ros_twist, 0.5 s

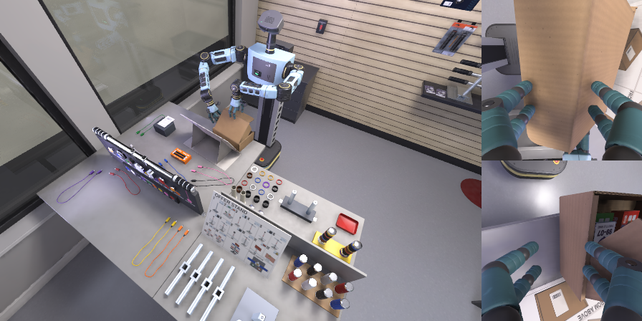R 470 -170 860, 4 45 -89, 5 89 45, 59, tips 19 -37 131, 19 38 131, -19 37 131, -19 -37 131. L 430 -13 986, 0 0 -100, 100 -1 0, 75, tips 19 46 131, 19 -46 131, -19 -46 131, -19 46 131. Base. Camera 1385 678 1930, -51 -34 -79, -58 81 3

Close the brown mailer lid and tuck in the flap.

right_twist: {linear: {x: 0.000, y: 0.000, z: -0.002}, angular: {x: 0.00, y: 0.00, z: 0.00}}
right_gripper: {position: 0.059}
right_thumb: {thumb_x: 0.000, thumb_y: 0.000, thumb_z: 0.000}
right_index: {index_x: 0.000, index_y: 0.000, index_z: 0.000}
right_middle: {middle_x: 0.000, middle_y: 0.000, middle_z: 0.000}
right_ring: {ring_x: 0.000, ring_y: 0.000, ring_z: 0.000}
left_twist: {linear: {x: 0.001, y: 0.008, z: -0.018}, angular: {x: 0.00, y: 0.00, z: -0.05}}
left_gripper: {position: 0.076}
left_thumb: {thumb_x: 0.000, thumb_y: 0.000, thumb_z: 0.000}
left_index: {index_x: 0.000, index_y: 0.000, index_z: 0.000}
left_middle: {middle_x: 0.000, middle_y: 0.000, middle_z: 0.002}
left_ring: {ring_x: 0.000, ring_y: 0.000, ring_z: 0.000}
cmd_vel: {linear: {x: 0.000, y: 0.000}, angular: {z: 0.000}}
